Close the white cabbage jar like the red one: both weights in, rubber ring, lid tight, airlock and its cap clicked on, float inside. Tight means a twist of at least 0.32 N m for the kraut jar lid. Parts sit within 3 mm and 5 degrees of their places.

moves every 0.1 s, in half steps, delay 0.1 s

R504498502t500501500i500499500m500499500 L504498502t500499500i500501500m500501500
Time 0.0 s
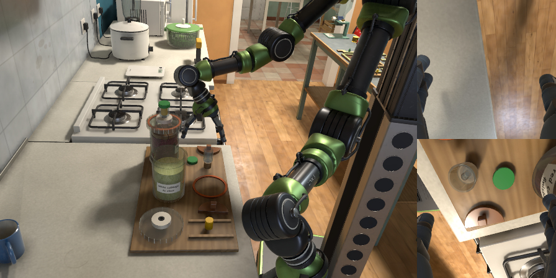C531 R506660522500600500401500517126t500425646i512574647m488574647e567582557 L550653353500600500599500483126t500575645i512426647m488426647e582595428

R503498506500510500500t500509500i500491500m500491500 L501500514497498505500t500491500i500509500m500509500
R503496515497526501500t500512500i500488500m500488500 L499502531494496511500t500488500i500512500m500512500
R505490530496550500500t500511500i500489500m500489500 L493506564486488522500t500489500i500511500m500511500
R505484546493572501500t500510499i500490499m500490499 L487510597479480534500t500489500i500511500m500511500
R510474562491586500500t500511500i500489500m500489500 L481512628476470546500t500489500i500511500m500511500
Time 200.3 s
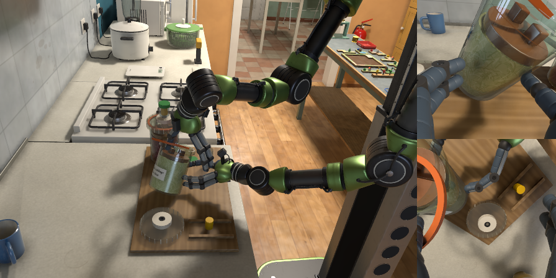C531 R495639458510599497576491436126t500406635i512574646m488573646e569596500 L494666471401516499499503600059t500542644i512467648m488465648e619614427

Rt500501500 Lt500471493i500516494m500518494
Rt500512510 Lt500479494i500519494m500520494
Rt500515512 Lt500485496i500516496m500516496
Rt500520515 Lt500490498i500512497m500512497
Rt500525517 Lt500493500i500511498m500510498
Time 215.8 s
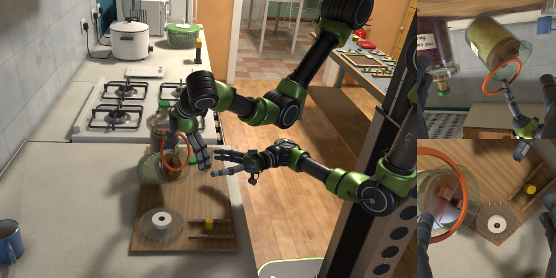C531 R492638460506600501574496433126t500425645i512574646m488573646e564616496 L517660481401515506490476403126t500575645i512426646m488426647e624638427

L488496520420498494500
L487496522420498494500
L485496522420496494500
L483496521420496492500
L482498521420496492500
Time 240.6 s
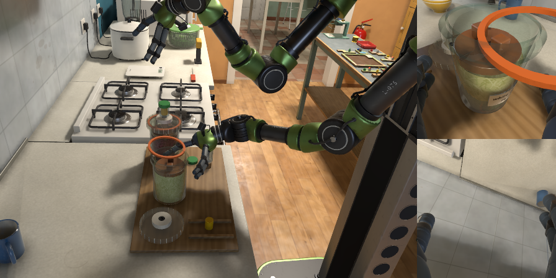C531 R455577517441581495544526414126t500426645i512574646m488573646e556596520 L489660479436536433428500569126t500572645i512429647m488429646e598608450

hold
hold
hold
hold
hold
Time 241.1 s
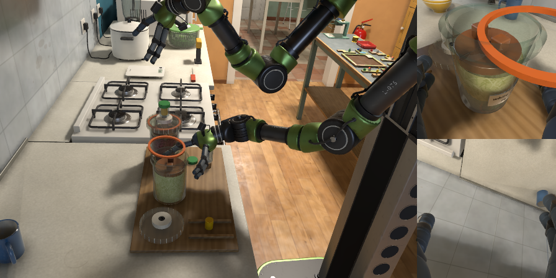C531 R455577517441581495544526414126t500426645i512574646m488573646e556596520 L489660479436536433428500569126t500572645i512429647m488429646e598608450

hold
hold
hold
hold
hold
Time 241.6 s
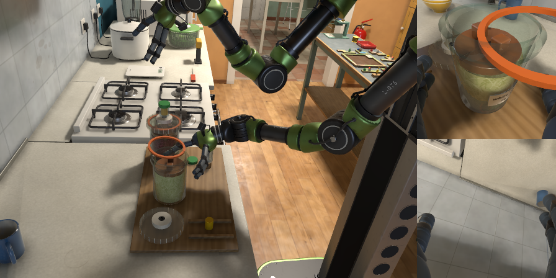C531 R455577517441581495544526414126t500426645i512574646m488573646e556596520 L489660479436536433428500569126t500572645i512429647m488429646e598608450

hold
hold
hold
hold
hold
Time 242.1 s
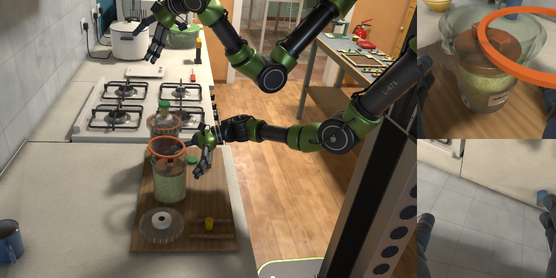C531 R455577517441581495544526414126t500426645i512574646m488573646e556596520 L489660479436536433428500569126t500572645i512429647m488429646e598608450

hold
hold
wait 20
R506514493499500496500t500509500i500491500m500491500 L502488498
R511532486500500490500t500513500i500487500m500487500 L502478498
R515554477499500484500t500512500i500488500m500488500 L502472498
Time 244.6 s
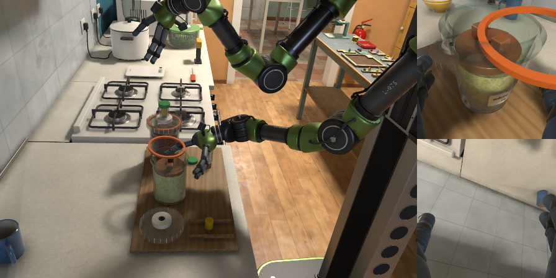C531 R456577517442581495544526414126t500428645i512571647m488571647e556596520 L489660479436536433428500569126t500572645i512429647m488429646e598608450

R518566471500500480500t500512500i500489500m500489500 L502472498
R519574469500500478500t500512500i500488500m500488500 L502478498
R519578467501498476500t500512500i500488500m500488500
R519580467501498476500t500512500i500488500m500488500
R519578467501498476500t500512500i500488500m500488500
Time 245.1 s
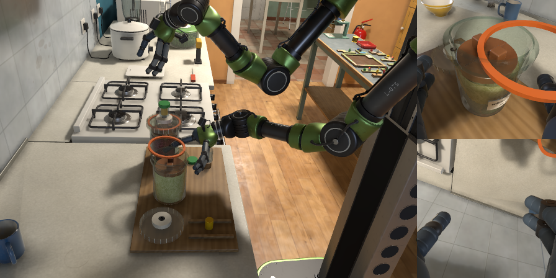C531 R458590512453588495547520414085t500449645i512551647m488551647e559598518 L489655479436536433428500569126t500572645i512429647m488429646e599608449

R519578469500498478500t500512500i500488500m500488500
R519578469500498478500t500512500i500488500m500488500
R519578467500498478500t500512500i500488500m500488500
R519578467500496478500t500512500i500488500m500488500
R519578467500496478500t500512500i500488500m500488500
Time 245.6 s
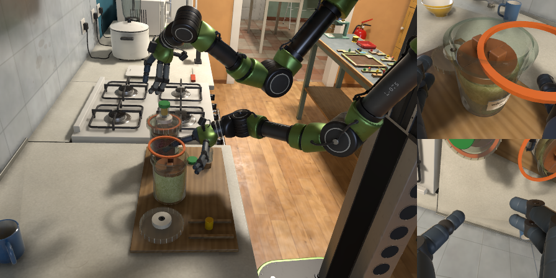C531 R462606506468594495551513415050t500467646i512534647m488533647e560599517 L489655479436536433428500569126t500572645i512429647m488429646e599608449

R519578467500496478500t500512500i500488500m500488500
R519578467502496478500t500501500i500498500m500499500
R521578468502496478500t500505499i500496499m500496499
R521578468500494478500t500504500i500496500m500496500
R519578469500494480500i500495500
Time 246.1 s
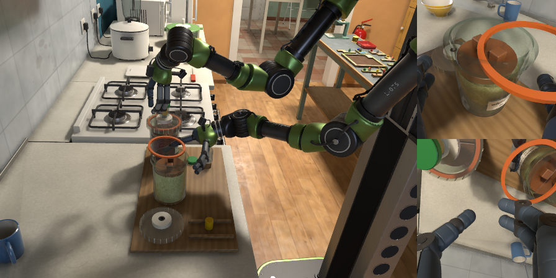C531 R465622499483598495554505416027t500478645i512522647m488522647e561599515 L489655479436536433428500569126t500572645i512429647m488429646e599608449

R516570473500496482500i500495500m500496500
R515558477501496484500t500504499i500497499m500497499
R511536484t500501500i500498500m500498500
R508518491t500499500
hold
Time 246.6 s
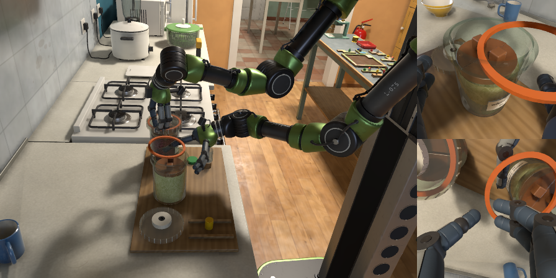C531 R468636494495600495557499418015t500484645i512516646m488516646e560598513 L489655479436536433428500569126t500572645i512429647m488429646e599608449

Rt500499500
hold
hold
L502508500
L504518501
L513518509
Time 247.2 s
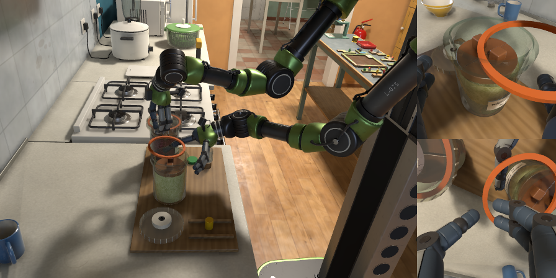C531 R469636494496600495557498418016t500483645i512516647m488516647e560598513 L489656479436536433428500569126t500572645i512429647m488429646e599608449

L521512518
L527498526
L532490531
L539488530508498502500
L545492532520496504500
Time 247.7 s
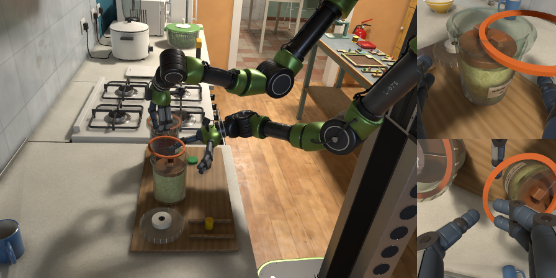C531 R469636494496600495557498418016t500483645i512516647m488516647e560598513 L493657483436536433428500569126t500572645i512429647m488429646e599608451

L551504523542490506500
L556518515564484509500
L558526508579480512500
L556526505587476514500
L553524501589474514500
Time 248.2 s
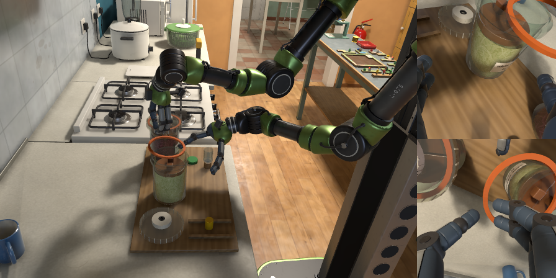C531 R469636494496600495557498418016t500483645i512516647m488516647e560598513 L503660487439555443423474558126t500572645i512429647m488429646e606611447

L547520497587472512500
L542516494587470512500
L536512493588468510500
L533508490588466510500
L526502491586464507500
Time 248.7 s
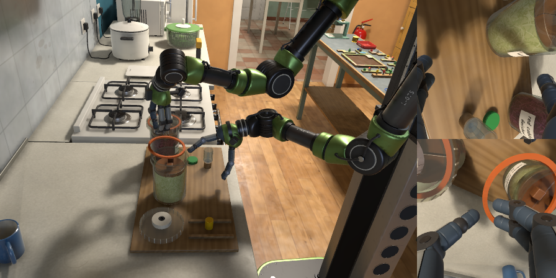C531 R469636494496600495557498418016t500483645i512516647m488516647e560598513 L511664487442577472419444516126t500572645i512429647m488429646e614614438

L523500488586462507500
L519496488585462505500
L515496485585460503500
L513494486585460503500
L509494486584460501500
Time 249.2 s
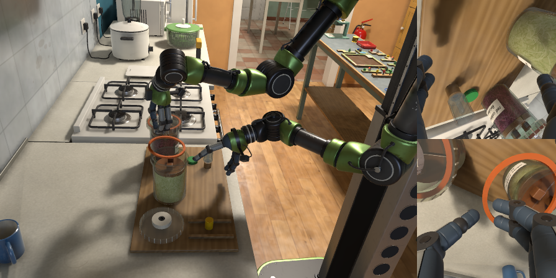C531 R469636494496600495557498418016t500483645i512516647m488516647e560598513 L515664486442581505424448462126t500572645i512429647m488429646e621616430

L506494483584460501500
L502492482584460499500
L500492482584460497500
L498492481584460497500
L497492483585460495500
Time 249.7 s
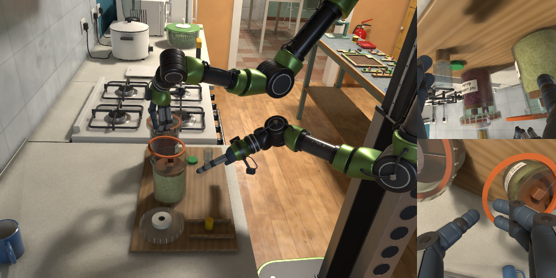C531 R469636494496600495557498418016t500483645i512516647m488516647e560598513 L516663483437571533440483422126t500572645i512429647m488429646e627616424

L495492483583458492500
L495494483584458490500
L493494482584460490500
L493494482584460488500
L491494482584460488500
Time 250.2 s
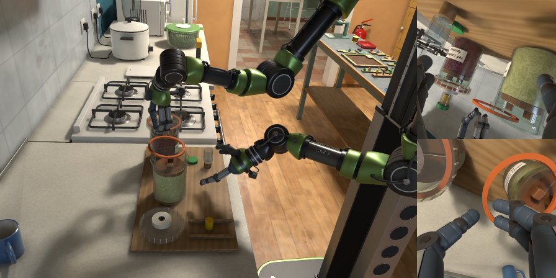C531 R469636494496600495557498418016t500483645i512516647m488516647e560598513 L514662480429550549465535413126t500572645i512429647m488429646e631616421

L491494484584462487500
L493496484585462485500
L491498484583464482500
L491498486583464482500
L491498486584466480500
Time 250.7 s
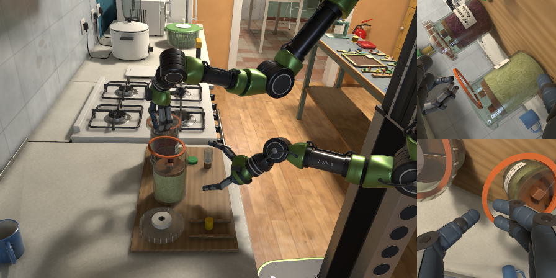C531 R469636494496600495557498418016t500483645i512516647m488516647e560598513 L512660477419528552491581442126t500572645i512429647m488429646e635615420

L490498488586466481500
L490500488586468479500
L490502488586468479500
L490502488584470478500
L490504488584470478500
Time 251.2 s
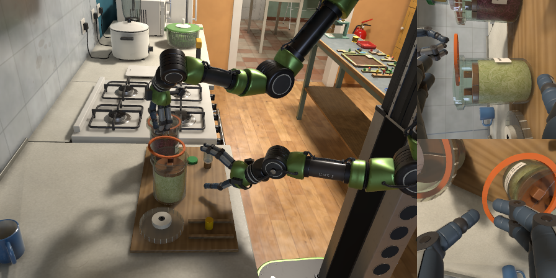C531 R469636494496600495557498418016t500483645i512516647m488516647e560598513 L509660474411511543511599497126t500572645i512429647m488429646e636615421

L490506490586470477500
L490508490586470477500
L489508492586470477500
L487508491586472477500
L488508489586472477500
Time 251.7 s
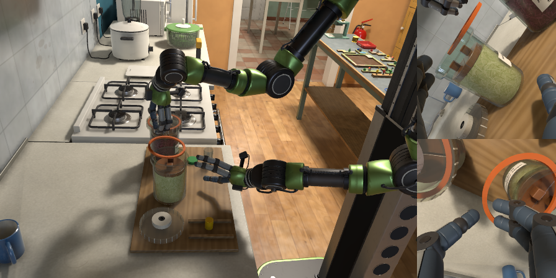C531 R469636494496600495557498418016t500483645i512516647m488516647e560598513 L507662472404505528520581555126t500572645i512429647m488429646e635615422

L490508490585472474500
L490508490585472474500
L489508492585472474500
L489508492584472476500
L491506492573474480500
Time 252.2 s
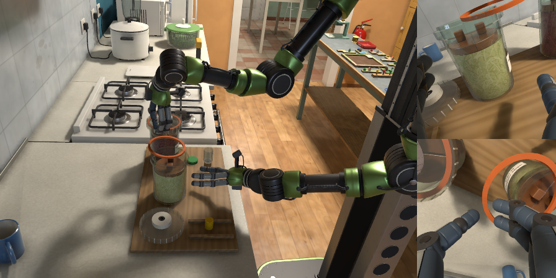C531 R469636494496600495557498418016t500483645i512516647m488516647e560598513 L504664470401510514516533593126t500572645i512429647m488429646e632616423

L493506494558480483500
L497502495539486490500
L498500498
hold
L502498500502500500500
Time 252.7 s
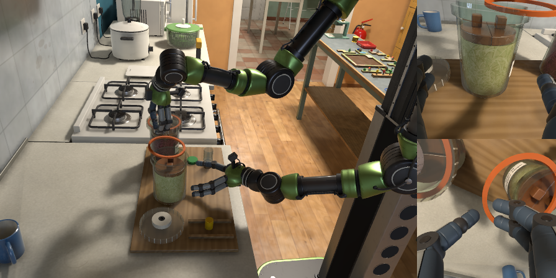C531 R469636494496600495557498418016t500483645i512516647m488516647e560598513 L503665469401516506507500600126t500572645i512429647m488429646e629616423

hold
hold
R504498501491514504500 L487502502
R508496502482532509500 L471504502
R512494502471552512500 L452506505
R514492503464566517500 L444508505
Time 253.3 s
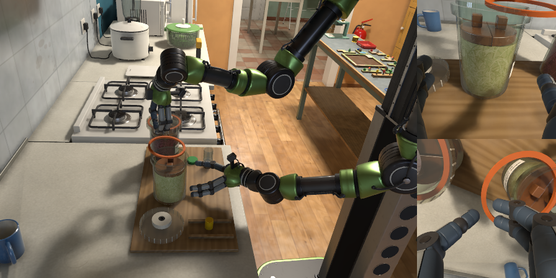C531 R469636494494599492553496415016t500483645i512516647m488516647e561598514 L501665469401516507507500600126t500572645i512429647m488429646e628616424

R516492501460576518500 L439508508
R518494502458580518500 L440508506
R518492500456582516500 L440508506
R518494500454582513500 L442508505
R518494500454582513500 L450506504
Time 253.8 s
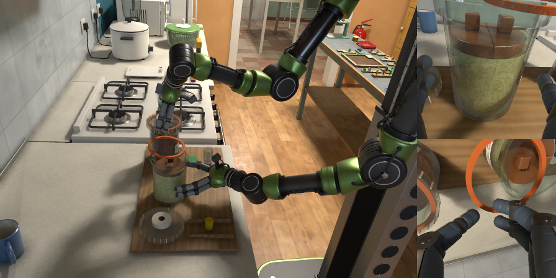C531 R471635493474593474508475403016t500483645i512516647m488516647e566602518 L489667470401515507507500600126t500572645i512429647m488429646e615615428

R518494500455582511500 L461504502
R518496500453582509500 L471504502
R519494498453582509500 L479502502
R521496498452582507500 L487500502
R521496498453582503500 L494500501
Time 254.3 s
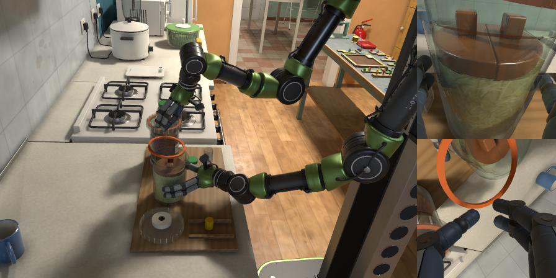C531 R474634493450580468462446425016t500483645i512516647m488516647e574607522 L481668470401515507507500600126t500572645i512429647m488429646e606613430

R521498498451582498500
R519498498450582494500
R519498498451582488500
R519498498452582484500
R521498498455582479500
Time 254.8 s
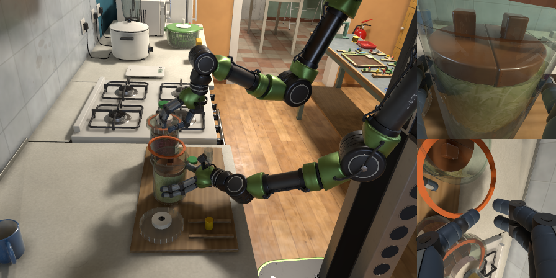C531 R477634492434571477432430477016t500483645i512516647m488516647e580610525 L480668471401516507507500600126t500572645i512429647m488429646e604613430

R523498499456582475500
R523498499459580471500
R523498497461580470500
R521498498462580468500
R521498498464582466500
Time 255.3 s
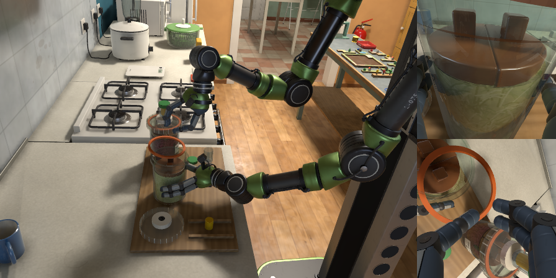C531 R481633492437577491426444537016t500483645i512516647m488516647e581610525 L480669471401516507507500600126t500572645i512429647m488429646e604613430

R521498498464582466500
R523498499464582466500
R522498500466582467500
R522498500466582467500
R522498500466582465500
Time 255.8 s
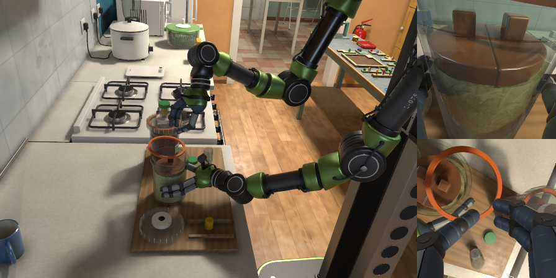C531 R485634492455589502451474583016t500483645i512516647m488516647e580610526 L480669471401516507507500600126t500572645i512429647m488429646e604613430

R522498500466582465500
R520498500466582465500
R520498500468580465500
R518498500473570470500
R516498501479556475500
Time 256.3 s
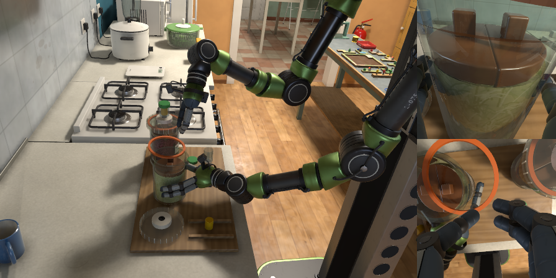C531 R489634492478598499501501600016t500483645i512516647m488516647e580610527 L480669471401516507507500600126t500572645i512429647m488429646e604613430

R510498500487536485500
hold
R504498499496508497500
hold
R502498500
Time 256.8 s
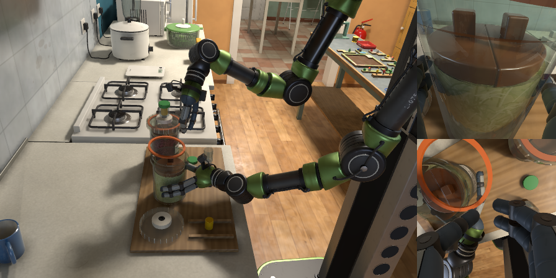C531 R491634492488599494527509596016t500483645i512516647m488516647e581611528 L480669471401516507507500600126t500572645i512429647m488429646e604613430

hold
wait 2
Lt500495500i500505500m500505500
hold
Lt500495500i500504500m500505500
Lt500495500i500504500m500505500
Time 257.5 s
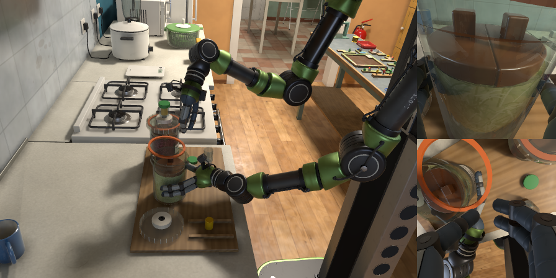C531 R491634492489599494527509596016t500483645i512516647m488516647e582611528 L480669471401516507507500600117t500568646i512433647m488433647e604613430

Lt500495500i500504500m500505500
Lt500495500i500504500m500505500
Lt500496500i500504500m500505500
Lt500496500i500504500m500505500
Lt500496500i500504500m500505500
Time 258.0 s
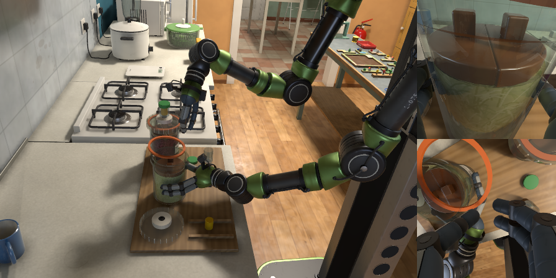C531 R491634492489599494527509596016t500483645i512516647m488516647e582611528 L480669471401516507507500600104t500561646i512439647m488440647e604613430

Lt500501500i500504500m500499500
Lt500495501m500505501
Lt500481501i500512501m500515501
Lt500468499i500522501m500525501
Lt500465498i500526501m500527500
